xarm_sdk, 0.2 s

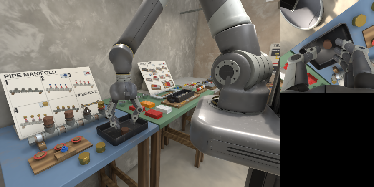R 445 39 917, 1 0 -100, 77 64 0, 43, tips 0 -34 175, 30 33 178, 0 32 178, -30 32 178. Base. Camera 119 510 1199, 45 -85 -27, -88 -47 -1
arm.set_servo_cartesian([445.3, 38.7, 916.7, 179.8, 0.2, 129.5])
arm.set_gripper_position(240)
arm.move_thumb(0.0, -33.9, 175.4)
arm.move_index(30.3, 32.6, 177.8)
arm.move_middle(0.0, 32.4, 178.1)
arm.move_ring(-30.3, 32.2, 178.2)
base.move(0.0, 0.0, 0.0)

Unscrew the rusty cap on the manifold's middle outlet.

arm.set_servo_cartesian([460.7, 46.1, 928.1, 180.0, 0.1, 104.9])
arm.set_gripper_position(251)
arm.move_thumb(0.0, -35.3, 175.3)
arm.move_index(30.3, 33.8, 177.8)
arm.move_middle(0.0, 33.2, 178.1)
arm.move_ring(-30.3, 32.6, 178.2)
base.move(0.1, 0.0, 0.0)
